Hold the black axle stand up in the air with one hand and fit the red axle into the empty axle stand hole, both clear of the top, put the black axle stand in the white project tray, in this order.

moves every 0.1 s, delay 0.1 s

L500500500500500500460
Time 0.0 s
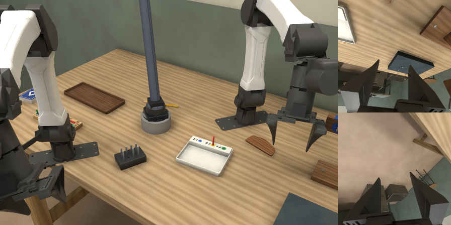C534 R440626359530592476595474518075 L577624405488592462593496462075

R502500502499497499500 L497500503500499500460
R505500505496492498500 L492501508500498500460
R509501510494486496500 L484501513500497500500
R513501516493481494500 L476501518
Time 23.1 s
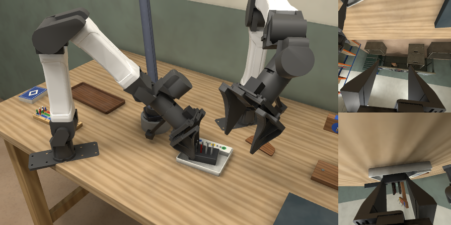C534 R522649430572565477530500595050 L539606386441570460556501417075

R502504496500502499500
R501504496
hold
R501504496500502499512
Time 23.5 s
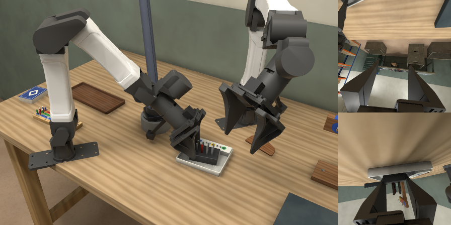C534 R522649430572565477531500595050 L539606386441570460556501417075

hold
hold
hold
R499504496
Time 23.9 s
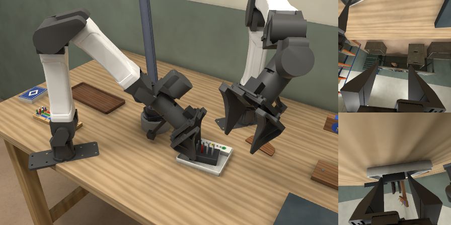C534 R523648430573564477531499595062 L539606386441570460556501417075

R498497497
R497488498
R494482500499500501500
R491474503499498502500
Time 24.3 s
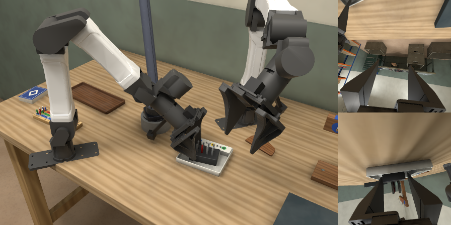C534 R523648430573564477531499595062 L539605386441570460556501417075

R489464509499494501500
R485458514499490500514
R477455517499486500500
R469455518499484502500
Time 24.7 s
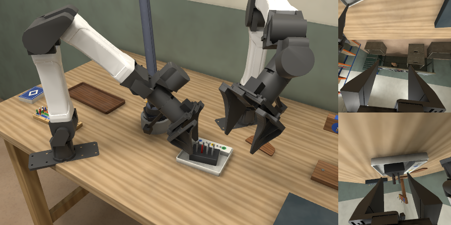C534 R520641431573564478529500596062 L539605386441570460556501417075

R464458516499484503500
R464464514499486504500
R472472511499489503500
R481480508500493501500
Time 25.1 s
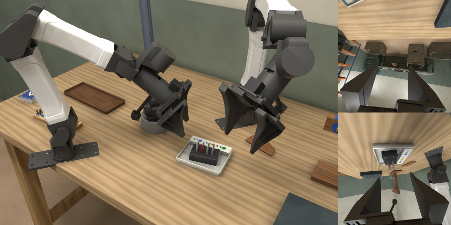C534 R513628435577562487517500599075 L539605386441570460556501417075

R490488506
R495492504
hold
hold
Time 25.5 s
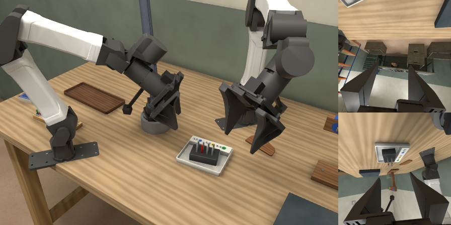C534 R508624436577563490513500599075 L539605386441570460556501417075

hold
hold
hold
hold
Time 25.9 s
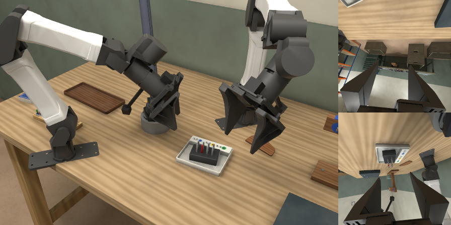C534 R508625436576564490512500599075 L539605386441570460556501417075

hold
hold
hold
hold
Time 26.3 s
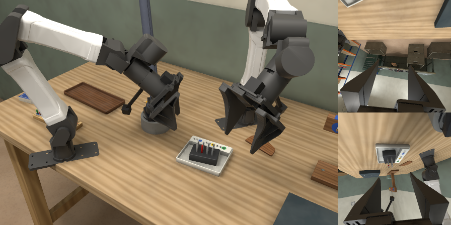C534 R508625436576564490512500599075 L539605386441570460556501417075

done
